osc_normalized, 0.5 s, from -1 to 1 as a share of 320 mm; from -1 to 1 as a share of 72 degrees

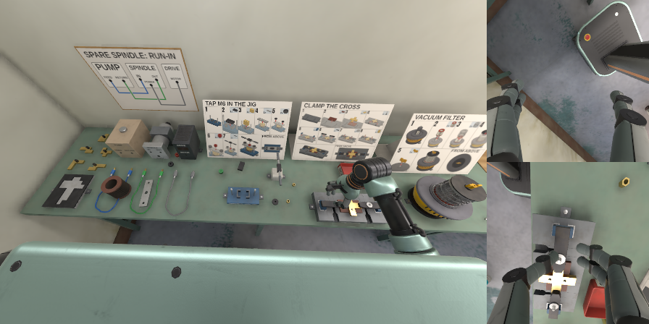R 372 -370 956, 0 0 -100, 98 18 0, 27, tips 0 -23 146, 12 21 146, -12 22 147. L 108 329 833, 0 0 -100, -64 -77 0, 126, tips 0 75 145, 12 -74 147, -12 -74 147. Base. Camera 120 1 1609, 54 2 -84, 3 -100 0

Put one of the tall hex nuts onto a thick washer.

[0.144, 0.198, -0.024, 0.004, 0.001, 0.438, 0.57, 0.000, 0.000, 0.000, 0.000, 0.000, 0.000, 0.000, 0.000, 0.000, 0.000, 0.001, 0.000, 0.000, 0.000, 0.000, -1.00, 0.000, 0.000, 0.000, 0.000, 0.000, 0.000, 0.000, 0.000, 0.000, 0.000, 0.000, 0.000]
